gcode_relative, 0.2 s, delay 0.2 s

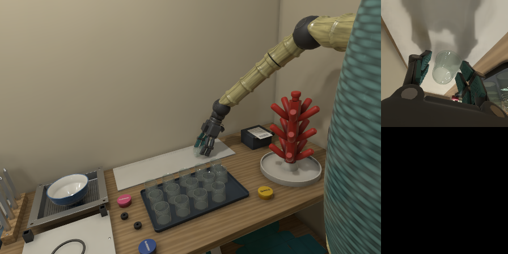R 876 -304 42, 20 46 -86, -92 40 0, 66. Camera 72 430 673, 70 -58 -42, -67 -74 -9

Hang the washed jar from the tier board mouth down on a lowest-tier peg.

G91 G1 X0.4 Y-0.3 Z0.0 A0.0 B0.0 C0.0 S41.1
